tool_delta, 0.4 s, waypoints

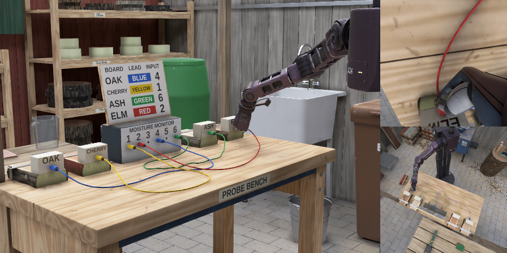R 217 422 2179, -6 44 90, -25 86 -44, 0, tips 15 31 103, 14 44 105, 6 37 56, -8 34 51, -17 34 45. Base. Camera 478, 0 19 98, 100 0 0

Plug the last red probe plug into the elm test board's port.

R488498510500499500500t500516494i504480490m500500498r499500498l500500498 B500500500
